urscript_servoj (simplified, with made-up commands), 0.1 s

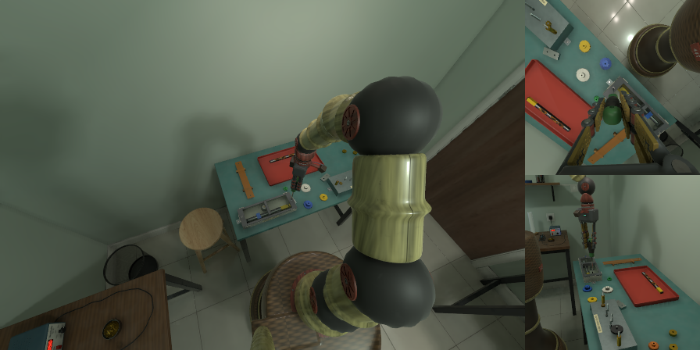R joints 5 4 35 106 -2 33 -62, 488 -49 966, 0 -2 -100, -86 52 -1, 31. Torso joints 266. Base. Camera 45 181 1745, 55 -8 -83, -15 -99 0
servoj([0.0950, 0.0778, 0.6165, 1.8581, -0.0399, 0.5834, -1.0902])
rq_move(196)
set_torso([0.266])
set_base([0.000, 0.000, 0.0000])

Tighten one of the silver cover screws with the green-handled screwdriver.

servoj([0.0900, 0.0729, 0.6253, 1.8606, -0.0357, 0.5806, -0.5367])
rq_move(252)
